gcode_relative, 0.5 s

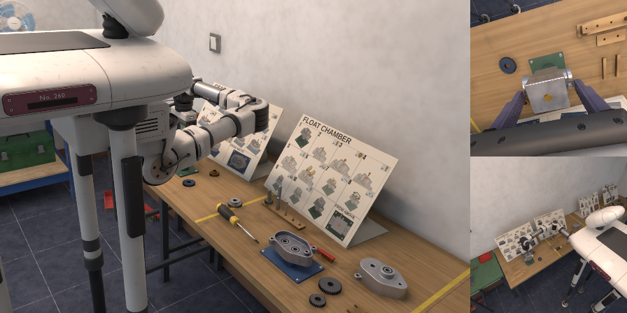R 567 403 130, 0 -1 -100, 1 100 -1, 84. Base. Camera -163 -848 753, 56 71 -43, 80 -60 6

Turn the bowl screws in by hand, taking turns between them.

G91 G1 X0.3 Y0.1 Z-1.9
